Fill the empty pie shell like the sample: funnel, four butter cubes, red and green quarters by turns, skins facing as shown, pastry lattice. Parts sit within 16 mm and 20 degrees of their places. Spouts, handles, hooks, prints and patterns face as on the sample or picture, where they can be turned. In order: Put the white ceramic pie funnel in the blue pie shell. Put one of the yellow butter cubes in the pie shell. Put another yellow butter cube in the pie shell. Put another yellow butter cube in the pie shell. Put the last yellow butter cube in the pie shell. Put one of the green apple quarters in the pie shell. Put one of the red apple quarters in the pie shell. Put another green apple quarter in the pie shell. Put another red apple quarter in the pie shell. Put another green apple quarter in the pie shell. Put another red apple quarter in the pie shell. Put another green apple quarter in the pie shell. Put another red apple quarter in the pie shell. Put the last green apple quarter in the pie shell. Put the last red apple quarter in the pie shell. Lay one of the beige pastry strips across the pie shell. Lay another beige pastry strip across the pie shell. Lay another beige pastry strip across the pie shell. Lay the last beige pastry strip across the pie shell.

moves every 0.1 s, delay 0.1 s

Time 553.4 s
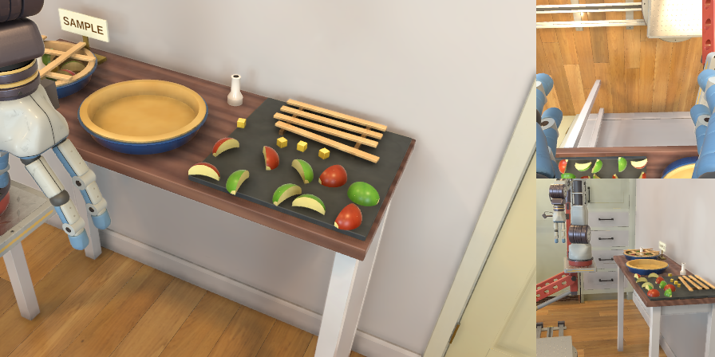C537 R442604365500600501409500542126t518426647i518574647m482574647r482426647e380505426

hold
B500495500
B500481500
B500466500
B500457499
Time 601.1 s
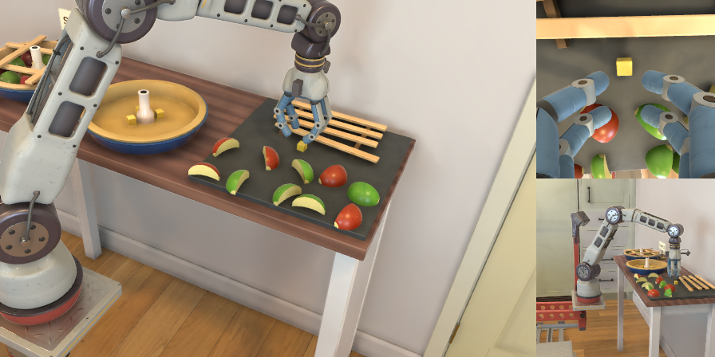C537 R528655498500600500586500449029t519478647i518523647m482523646r482477646e446575454

R500520500
R500519500t500503500i500497500m500498500r500502500
R500514500t500506500i500494500m500494500r500506500
R500509500m500491500r500509500
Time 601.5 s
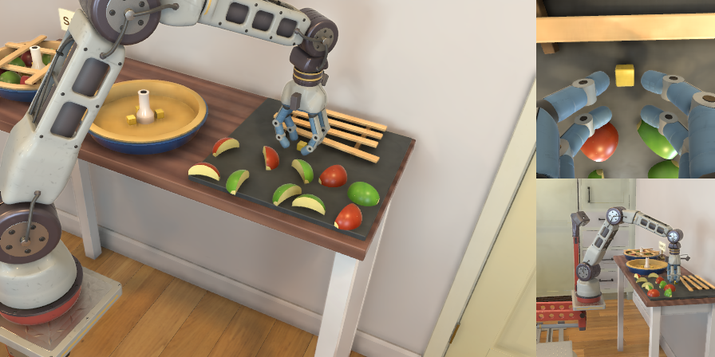C537 R528663498500600500586500449026t519479647i518521647m482522646r482478646e447576455

R500506500t500506500i500494500m500495500r500505500
R500504500t500505500i500495500m500495500r500505500
Rt500503499i500495499m500497499r500503499
Ri500496498
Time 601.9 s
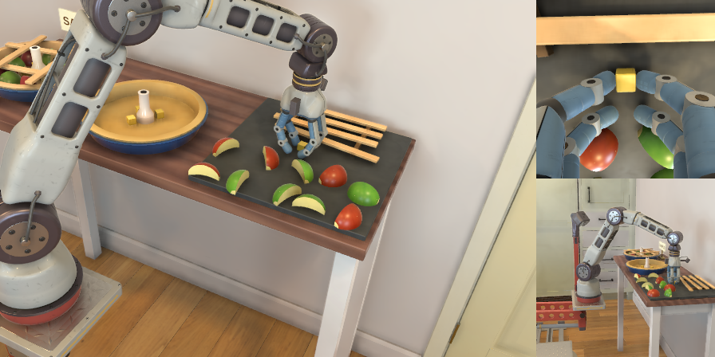C537 R528665498500600500586500449015t519485647i518516647m482515647r482485646e448577455

hold
hold
hold
R500498500
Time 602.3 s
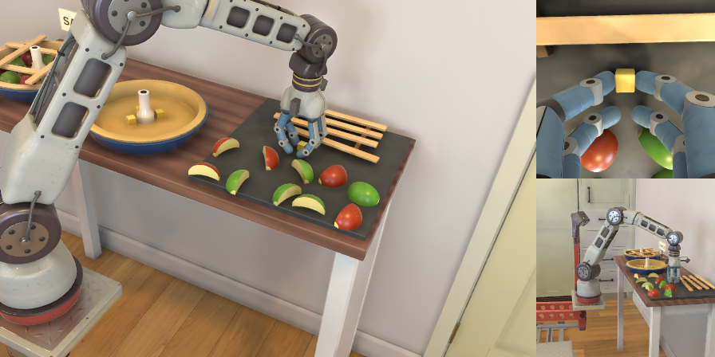C537 R528666498500600500586500449014t519485647i518515646m482513646r482487646e448577455

R500494500
R500489500
R500483500
R500478500
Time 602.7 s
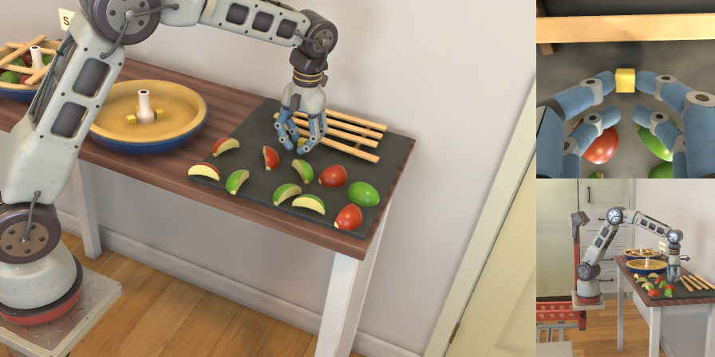C537 R528662498500600500586500449014t519485647i518515646m482513646r482487646e447576455

R500477500
R500482500
R500490500
hold
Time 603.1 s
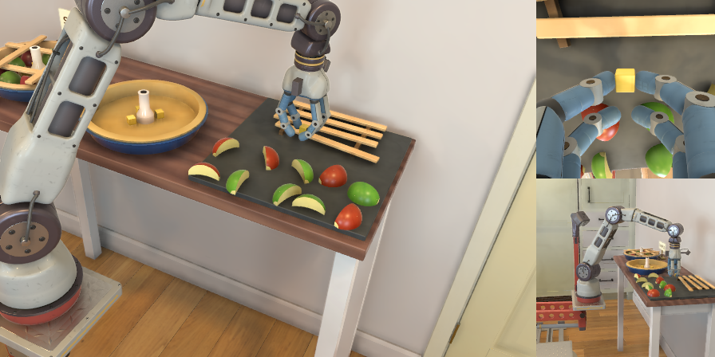C537 R528654498500600500586500449014t519485647i518515646m482513646r482487646e446575454

R500500500
hold
R497500500500498500500
R491500501500496500500
R481499503500493500500
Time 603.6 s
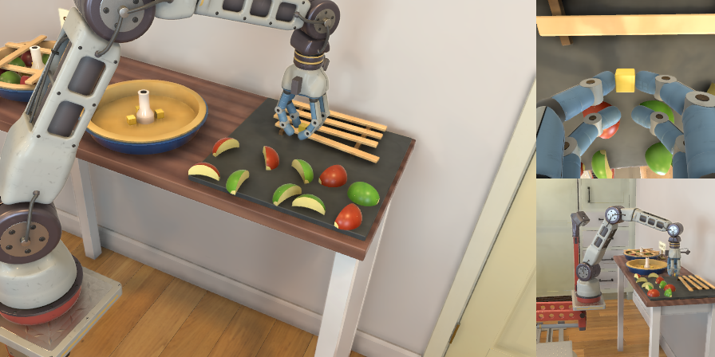C537 R527654498500600500587500450014t519485647i518515646m482513646r482487646e445575454

R468499504500488500500
R459499505500484500500
R454499506500483500500
R453499507500482500500
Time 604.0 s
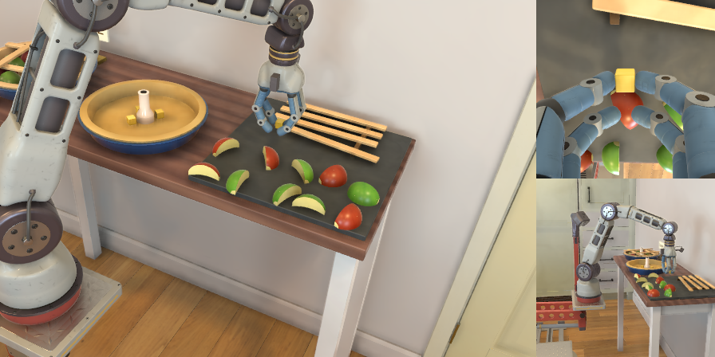C537 R513653500500600500595500467014t519485647i518515646m482513646r482487646e436570452

R452499506500482500500
R452499506500482501500
R452499506500482501500
R453499506500482500500
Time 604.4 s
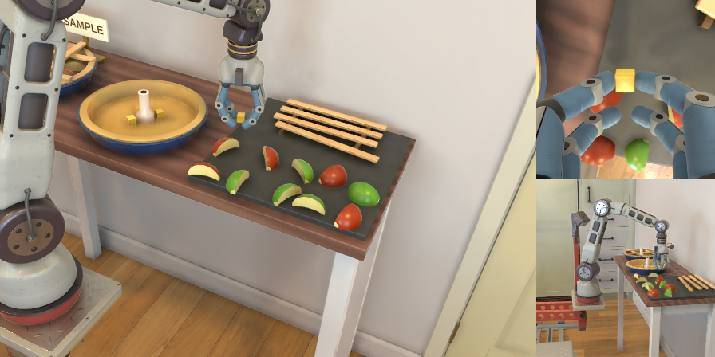C537 R492653504501600500600500494014t519485647i518515646m482513646r482487646e422566447

R453499506500482500500
R453499507500482501500
R452499507500482501500
R452499506500482501500
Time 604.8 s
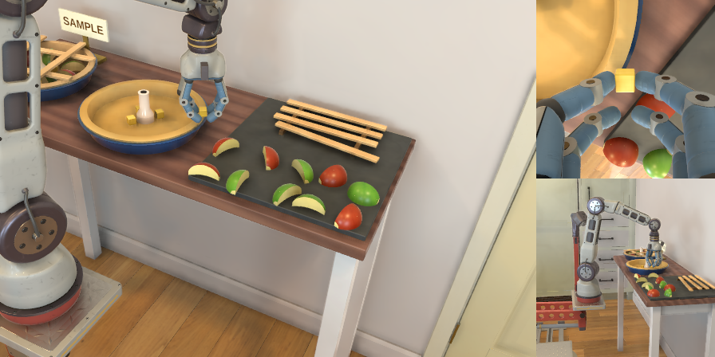C537 R472653507501600500598499521014t519485647i518515646m482513646r482487646e411563441

R452501506500482500500
R455506506500483500500
R461512505500485501500
R471517504500488501500
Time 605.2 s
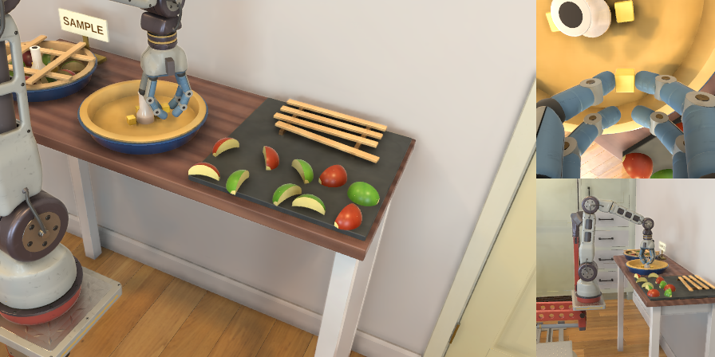C537 R452654510501600500589499545014t519485647i518515646m482513646r482487646e403562435

R483521502500494501500
R493522501500498501500
R499518501
R500512500i500499500
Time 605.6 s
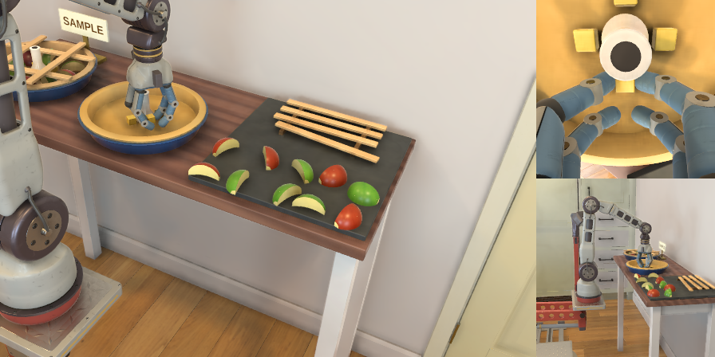C537 R446663511500600500585500553014t519485647i518515646m482513646r482487646e403562435

R501505500t500501500i500499500
R500502500t500499500i500501500m500501500r500499500
hold
Rt500498500i500501500m500502500r500498500
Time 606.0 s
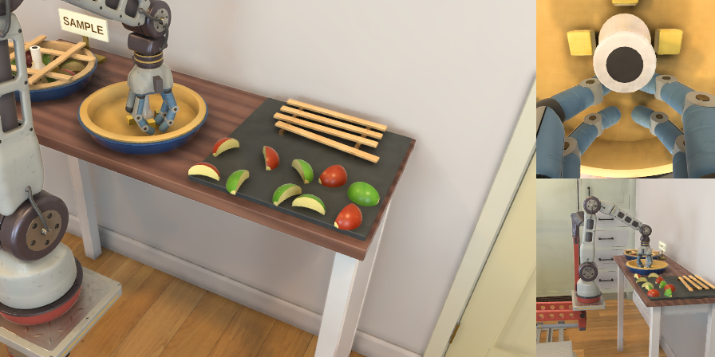C537 R446665511500600500585500553016t519484647i518516647m482513646r482487646e404562437

Rt500498500i500501500m500502500r500498500
Rt500496500i500504500m500505500r500495500
Rt500496500
Rm500505501r500495501
hold
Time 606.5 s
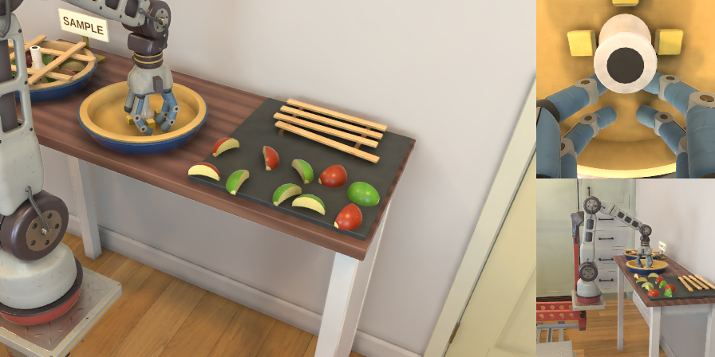C537 R446665511500600500585500553024t519480647i518520647m482518646r482482646e404562437

R500495500
R500487500
R504479498t500497500i500504500m500504500r500496500
R510474497502500500500t500494500i500507500m500507500r500493500
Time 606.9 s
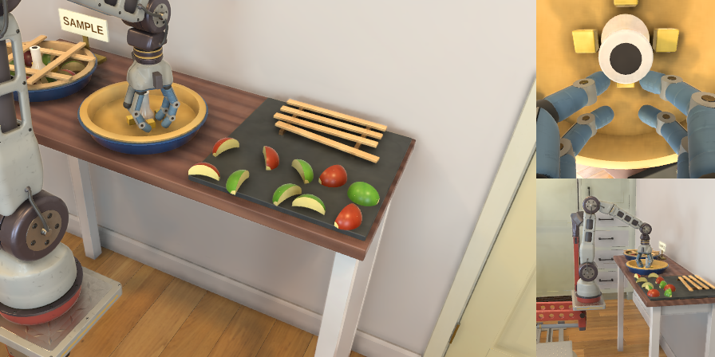C537 R446661511500600500585500553026t519479647i518521647m482520647r482480647e403562436

R522476492504501500500r500493500
R536481487506502500500
R547488484507502501500m500502500
R552494483508502501500
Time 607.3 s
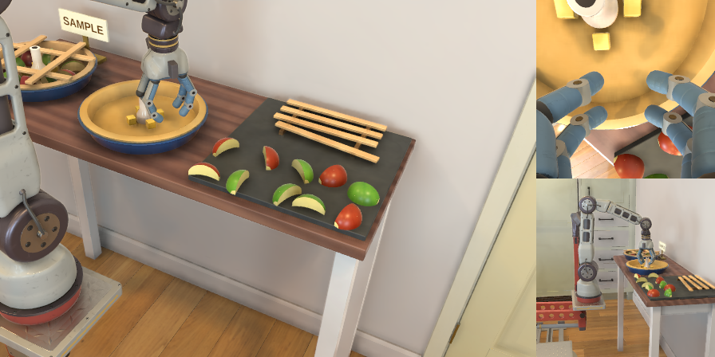C537 R457652507500600507586496551038t519473647i518527647m482527647r482473647e401562432

R553497482508503501500
R552497482508503501500
R552498482508503501500
R553498482508503500500
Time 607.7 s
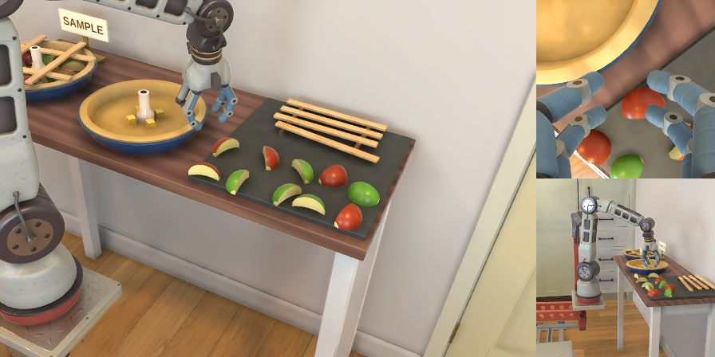C537 R480650499498598520588492547038t519473647i518528647m482527647r482472647e406562434

R553499482508502500500
R552499482508502501500
R552498482509503501500
R552498482509503501500
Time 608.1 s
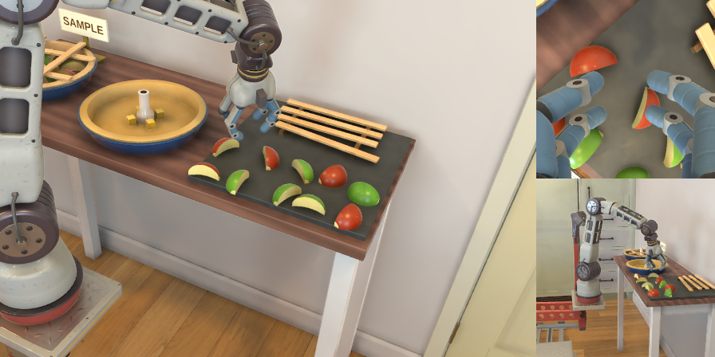C537 R502650491498595532590488542038t519473647i518528647m482527647r482472647e417563437

R552500483508502501500
R550503484507502502500
R540506487506502501500
R526509491504502500500
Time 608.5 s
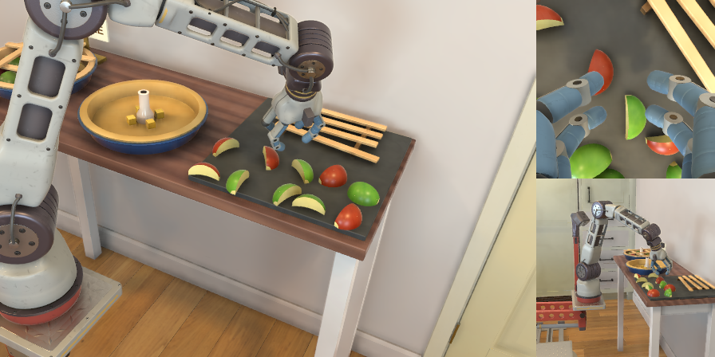C537 R524650483497590543591485538038t519473647i518528647m482527647r482472647e434568438

R513507495502501500500
hold
R501501500
hold
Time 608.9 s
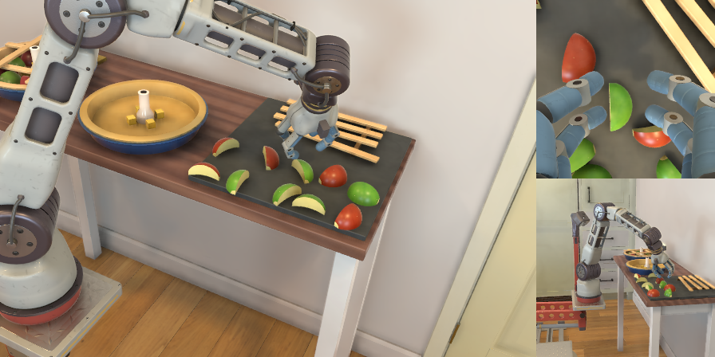C537 R529652482497589546592484536038t519473647i518528647m482527647r482472647e441570437

hold
R499504500
R499512500
R500518500
R500520500t500501500
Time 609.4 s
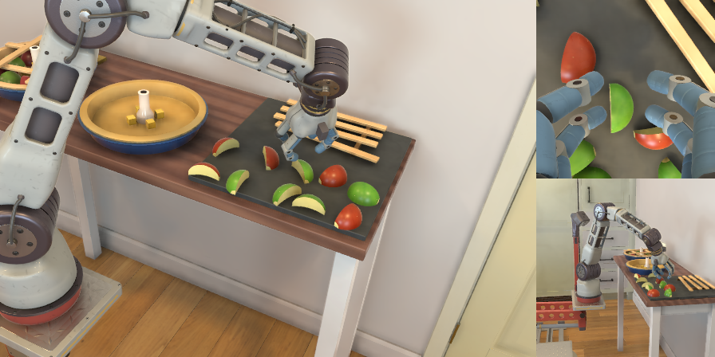C537 R529654482497589546592484536038t519473647i518528647m482527647r482472647e442570437

R500517500t500504500i500496500m500496500r500504500
R500513500t500508500i500493500m500493500r500507500
R500509500i500489500m500490500r500510500
R500505500t500505500i500495500m500495500r500505500
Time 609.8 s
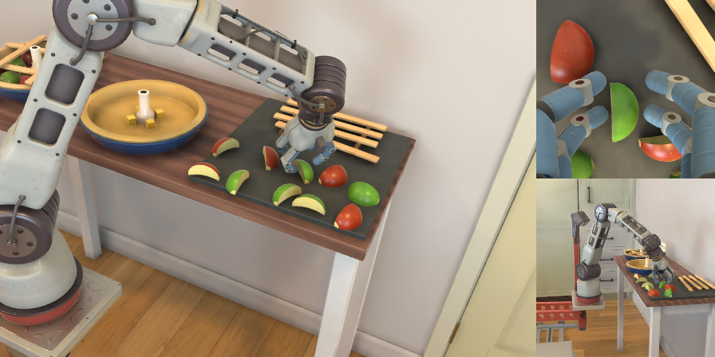C537 R529662482497589546592484536032t519477647i518525647m482524647r482475647e444571438

R500502500t500505500i500495500m500495500r500505500
Rt500502499i500498499m500497499r500503499
Rt500504499i500494498m500493498r500507498
hold
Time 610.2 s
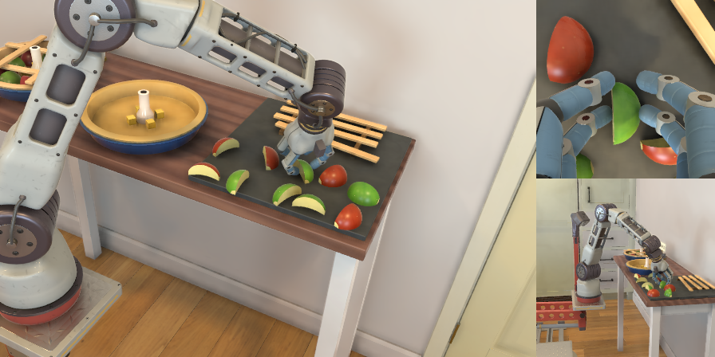C537 R529663482497589546592484536018t519483646i518517646m482520647r482480647e444572438

Rt500502499m500493498r500507498
hold
R500498501
R500494500
R500487500
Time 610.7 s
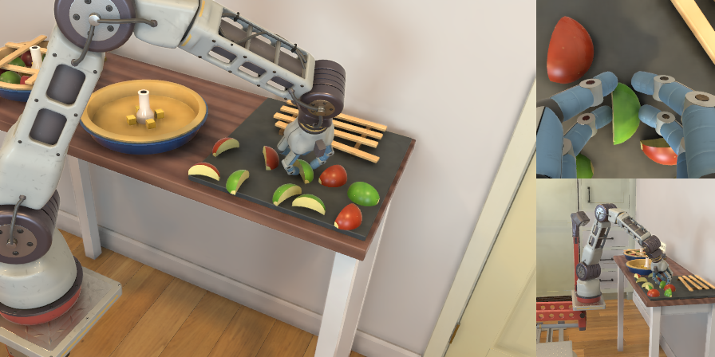C537 R529663482497589546592484536011t519486645i518513645m482520647r482480647e444572438

R500481500
R500478500
R500477500
R500483500
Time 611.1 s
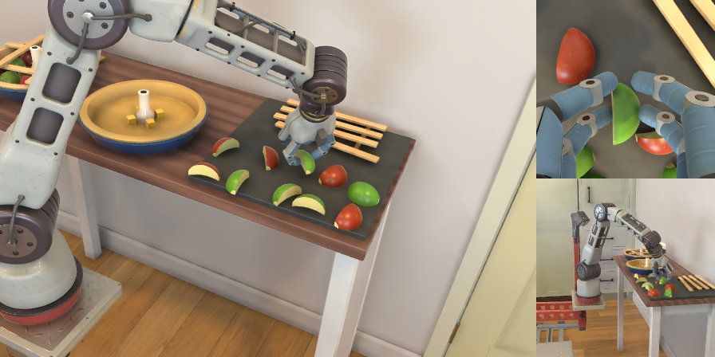C537 R529655482497589546592484536011t519486645i518513645m482520647r482480647e442571437

R500493500
R500499500
hold
hold
R495500501501501500500
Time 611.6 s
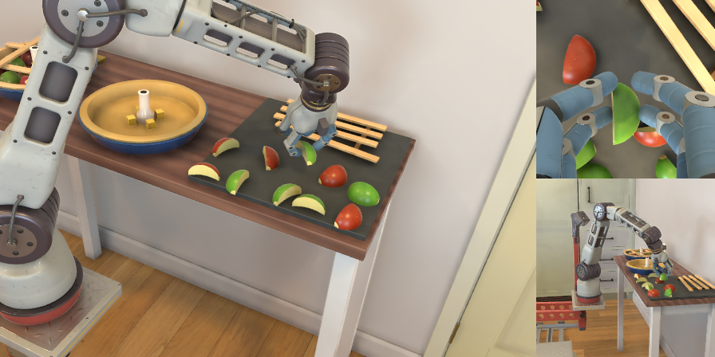C537 R529651482497589546592484536011t519486645i518513645m482520647r482480647e441570437

R487500503501503500500
R475499506500506500500
R462499509500510500500
R454498511500512500500
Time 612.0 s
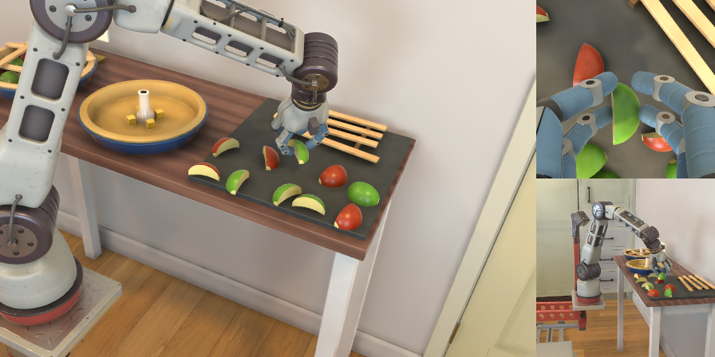C537 R523651483499588547593484532011t519486645i518513645m482520647r482480647e435568437

R450498511500512500500
R448499512500512500500
R447499512500513500500
R448499512500513501500
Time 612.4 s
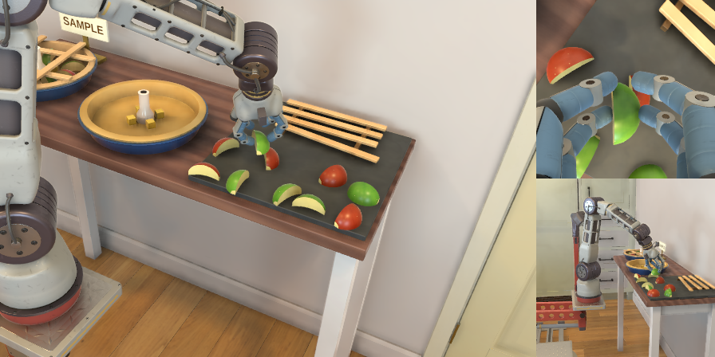C537 R503651489508588546598484514011t519486645i518513645m482520647r482480647e413563434

R448498512500513501500
R448498512500513500500
R448499512500513500500
R449499512500512501500
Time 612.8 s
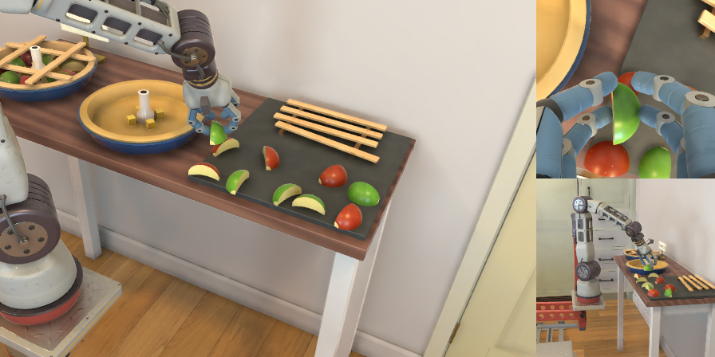C537 R480650494517589543598484495011t519486645i518513645m482520647r482480647e391562426

R449499512501512501500
R449498512501513501500
R450498512500513501500
R450500512500513501500
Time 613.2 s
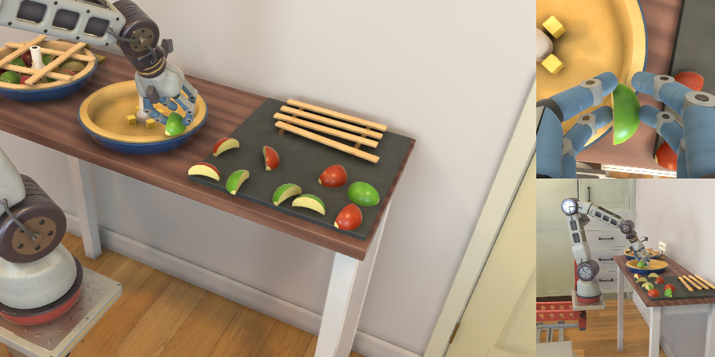C537 R459650500525588539596484476011t519486645i518513645m482520647r482480647e381565410

R451502512501513501500
R454506511501512501500
R460512510500510501500
R470519508500507501500
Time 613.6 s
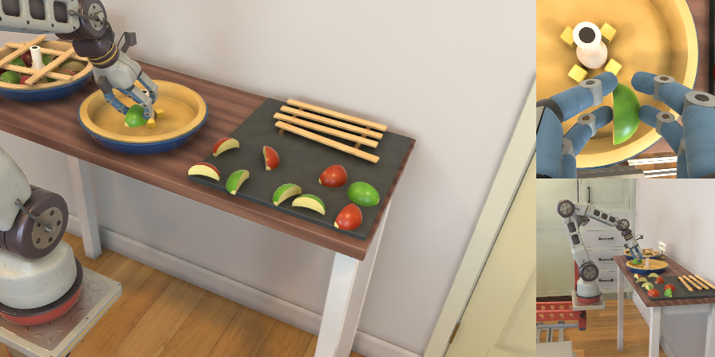C537 R439651505532588534590484459011t519486645i518513645m482520647r482480647e389567399

R484523504500504501500
R494522501t500499500m500494498r500506498
R499517500t500496501i500504501m500498499r500502499
R500511500t500492502i500509502m500502500r500498500
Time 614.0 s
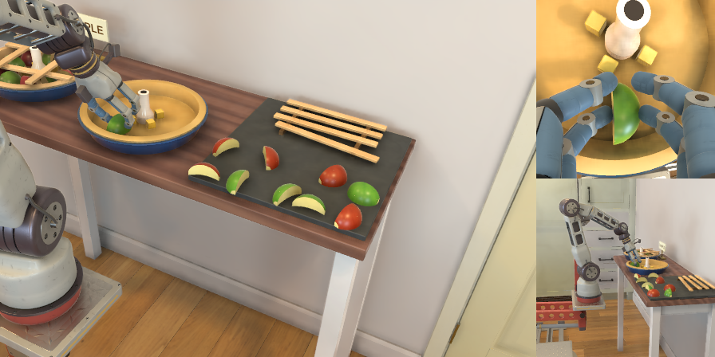C537 R430660507534589532587484453011t519486645i518513645m482520647r482480647e396566402

R500505500t500491501i500511502m500504500r500496500
Rm500505500r500496500
hold
Rm500501500
